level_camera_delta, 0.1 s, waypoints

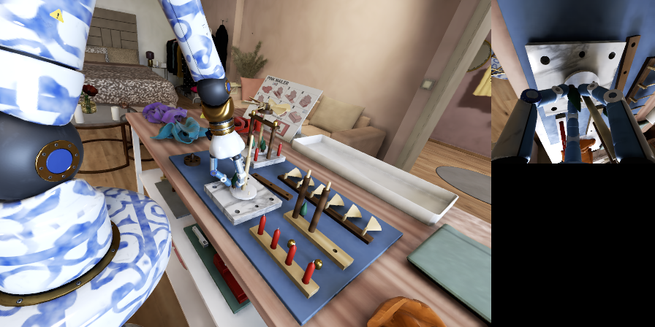R 15 334 524, 29 96 4, 95 -29 10, 17, tips 0 -16 146, 14 9 146, -15 8 146. Base. Camera 408, 7 47 88, 99 -14 0

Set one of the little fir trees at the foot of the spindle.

R500508500500500500486t500506497i491495496m509494496 B500500500
